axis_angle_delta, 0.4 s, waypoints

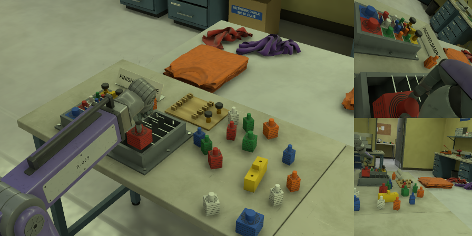R 531 322 140, 0 1 -100, 36 93 1, 4, tips 15 31 122, 16 68 123, 7 33 70, -8 28 64, -17 31 56. Base. Camera -2 -914 1115, 39 72 -58, 87 -50 -3

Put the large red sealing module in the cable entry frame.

position: 0.0 0.0 -1.0; gripper: 0.0; thumb: 0.1 1.5 -0.5; index: 0.2 -1.5 -0.3; middle: 0.0 0.0 0.0; ring: 0.0 0.0 -0.1; little: 0.1 0.0 0.0
base: 0.0 0.1 0.0
